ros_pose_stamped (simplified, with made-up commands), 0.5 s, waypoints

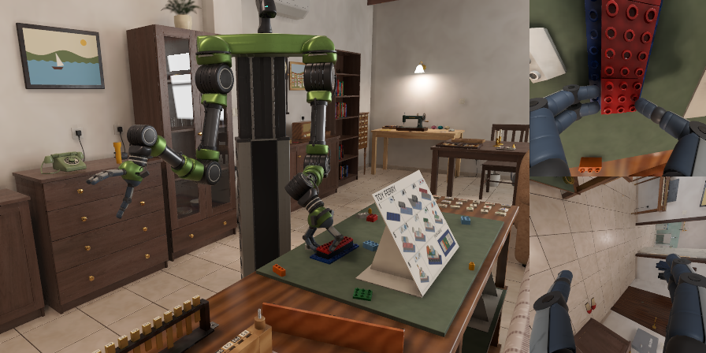R 467 -593 1056, 61 -60 -52, 36 -38 85, 126, tips 0 -75 146, 12 74 147, -12 74 147. L 532 91 835, 13 10 -99, 79 59 16, 42, tips 0 30 127, 12 -30 130, -12 -30 130. Base. Camera 1687 -310 1350, -96 17 -20, 18 98 -3
right_pose: {position: {x: 0.4670, y: -0.5931, z: 1.0560}, orientation: {x: 0.807, y: 0.333, z: 0.193, w: 0.448}}
right_gripper: {position: 0.1261}
right_thumb: {thumb_x: 0.0000, thumb_y: -0.0749, thumb_z: 0.1456}
right_index: {index_x: 0.0115, index_y: 0.0737, index_z: 0.1467}
right_middle: {middle_x: -0.0115, middle_y: 0.0737, middle_z: 0.1467}
left_pose: {position: {x: 0.5321, y: 0.0910, z: 0.8350}, orientation: {x: 0.444, y: 0.892, z: 0.073, w: 0.034}}
left_gripper: {position: 0.0424}
left_thumb: {thumb_x: 0.0000, thumb_y: 0.0298, thumb_z: 0.1268}
left_index: {index_x: 0.0115, index_y: -0.0298, index_z: 0.1304}
left_middle: {middle_x: -0.0115, middle_y: -0.0295, middle_z: 0.1299}
base: {forward: 0.0000, left: 0.0000, turn_left: 0.000}

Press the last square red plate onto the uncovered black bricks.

right_pose: {position: {x: 0.4671, y: -0.5931, z: 1.0552}, orientation: {x: 0.807, y: 0.333, z: 0.193, w: 0.448}}
right_index: {index_x: 0.0115, index_y: 0.0736, index_z: 0.1468}
right_middle: {middle_x: -0.0115, middle_y: 0.0736, middle_z: 0.1468}
left_pose: {position: {x: 0.5325, y: 0.0911, z: 0.8335}, orientation: {x: 0.444, y: 0.892, z: 0.071, w: 0.033}}
left_gripper: {position: 0.0592}
left_thumb: {thumb_x: 0.0000, thumb_y: 0.0391, thumb_z: 0.1374}
left_index: {index_x: 0.0115, index_y: -0.0362, index_z: 0.1365}
left_middle: {middle_x: -0.0115, middle_y: -0.0361, middle_z: 0.1361}
base: {forward: 0.0000, left: 0.0001, turn_left: 0.000}
